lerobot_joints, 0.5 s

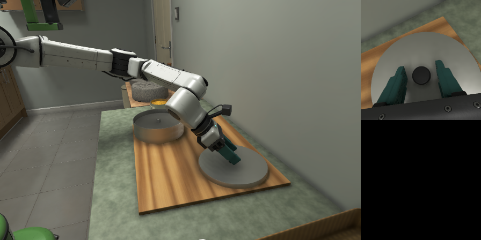R joints -30 77 96 86 -41 -53 124, 973 -169 56, 68 -18 -71, -26 -97 0, 51. Torso joints 387. Base. Camera 708 -684 429, 18 89 -41, 98 -20 -2
{"j1.pos": -30.5, "j2.pos": 76.6, "j3.pos": 95.6, "j4.pos": 86.1, "j5.pos": -41.0, "j6.pos": -53.3, "j7.pos": 124.0, "grip.pos": 55, "t1.pos": 386.6, "forward.pos": 0.0, "left.pos": 0.0, "turn_left.pos": 0.0}

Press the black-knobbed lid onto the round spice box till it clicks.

{"j1.pos": -30.4, "j2.pos": 75.8, "j3.pos": 96.1, "j4.pos": 85.6, "j5.pos": -39.8, "j6.pos": -52.8, "j7.pos": 123.7, "grip.pos": 42, "t1.pos": 386.6, "forward.pos": 0.0, "left.pos": 0.0, "turn_left.pos": 0.0}
